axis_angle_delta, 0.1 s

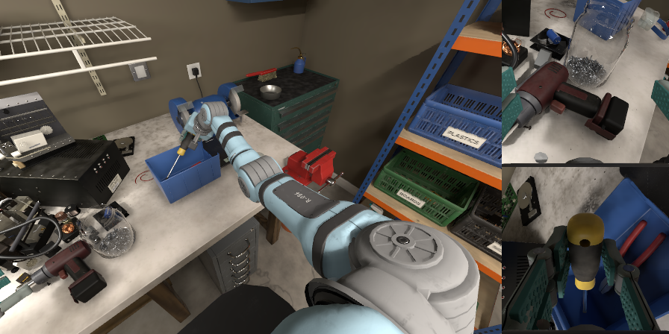R 706 -277 190, 72 11 -69, -49 -62 -61, 31. L 535 246 133, 43 -85 -29, -81 -51 30, 120. Camera 84 -53 629, 56 -46 -69, -64 -77 0

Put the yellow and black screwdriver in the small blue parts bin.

right position: -0.1 0.0 -3.9; rotation: 0.21 -0.96 -0.20 0.1; gripper: 1.7
left position: 0.0 0.0 0.0; rotation: -0.89 -0.43 0.14 0.1
